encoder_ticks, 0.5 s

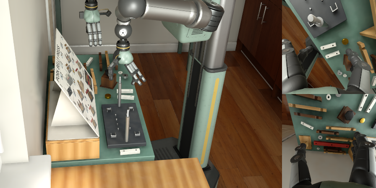R joints 123 41 -119 124 -71 16 79, 443 -198 227, 0 0 -100, 0 100 0, 126, tips 0 -75 145, 23 74 147, 0 74 147, -23 74 147. L joints 106 9 -116 124 -70 2 -23, 365 60 121, 3 13 -99, 72 -69 -7, 93, tips 0 57 146, 23 -99 132, 0 -54 147, -23 -99 132. Torso joints 763. Base. Camera 886 1547 1078, -32 -77 -55, -94 35 6
3443,2516,691,3459,1240,2231,2952,126,0,-75,145,23,74,147,0,74,147,-23,74,147,3252,2156,733,3457,1248,2069,1782,93,0,57,146,23,-99,132,0,-54,147,-23,-99,132,763,0,0,2048

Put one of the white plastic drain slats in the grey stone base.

3442,2514,691,3458,1241,2231,2952,126,0,-75,145,23,74,147,0,74,147,-23,74,147,3166,1946,700,3330,1239,2052,2207,79,0,55,145,23,-103,128,0,-53,147,-23,-103,128,763,0,0,2048
